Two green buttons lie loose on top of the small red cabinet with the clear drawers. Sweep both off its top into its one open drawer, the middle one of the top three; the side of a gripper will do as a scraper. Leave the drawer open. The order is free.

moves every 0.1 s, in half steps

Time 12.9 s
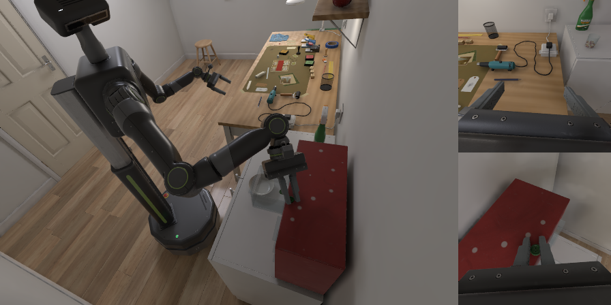C545 R523640329516575436403499475016e448618340 L469681569583552479469511406110e356667554

R504500535500474500500
R503500530502472500500
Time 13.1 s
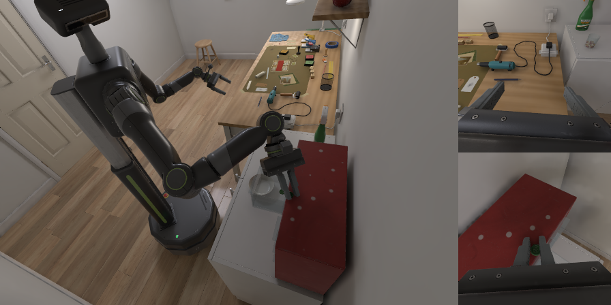C545 R523640333523575437406499465016e446618339 L469682569583552479469511406110e356667554

R501500526502472500500
R500500522502474500500
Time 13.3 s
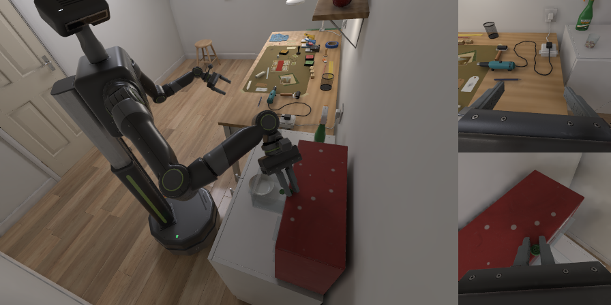C545 R524640336529575440410499456016e445617337 L469681569583552479469511406110e356667554

R500500520502476500500
R498500518502484500500
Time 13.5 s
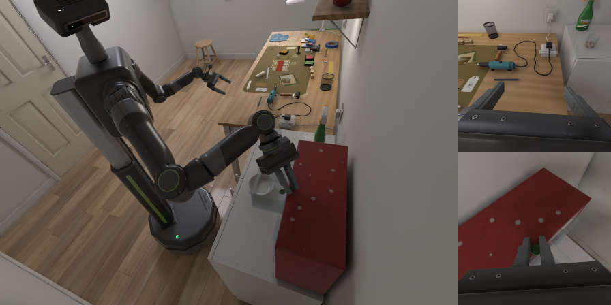C545 R524640338534575443414499448016e443615335 L469681569583552479469511406110e356667554

R496500516
R494500515
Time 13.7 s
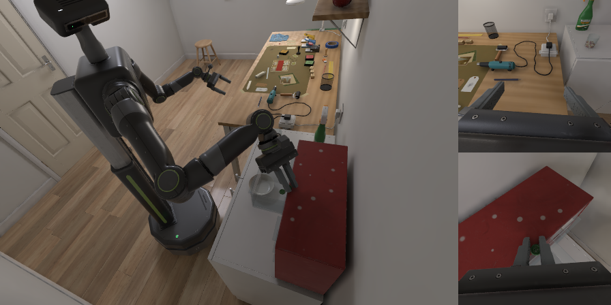C545 R524640339534575444415499447016e443615335 L469681569583552479469511406110e357667554

R494500515
R494500515502500500500
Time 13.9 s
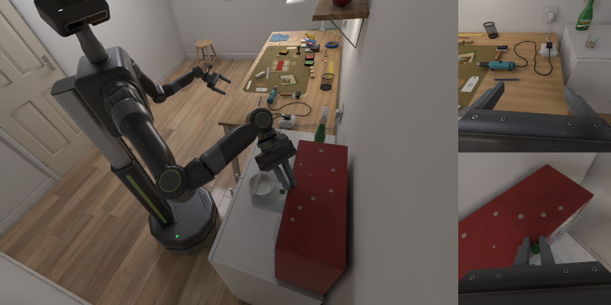C545 R524640341534576444415499447016e443616336 L469682569583552479469511406110e357667554

R494500515
hold
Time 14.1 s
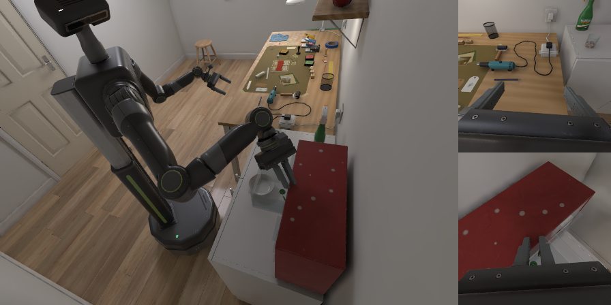C545 R523641343534576445415500447016e443617337 L469681569583552479469511406110e357667554

hold
hold
